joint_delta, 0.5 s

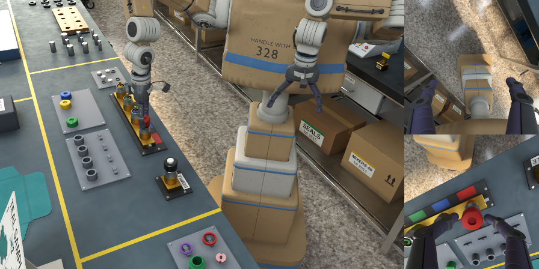R joints -28 132 6 121 -46 17 134, 306 -436 91, 0 0 -100, 99 13 0, 47, tips 0 -33 145, 0 31 146. L joints 121 -2 -89 105 -81 29 -70, 282 31 193, 0 0 -100, 0 -100 0, 126, tips 0 75 146, 0 -74 147. Torso joints 502. Base. Camera 1257 -131 828, -77 -9 -63, -15 99 4

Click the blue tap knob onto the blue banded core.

R577493468499467543473503t500499501i500502500 L500500500500500500501500 B500500500
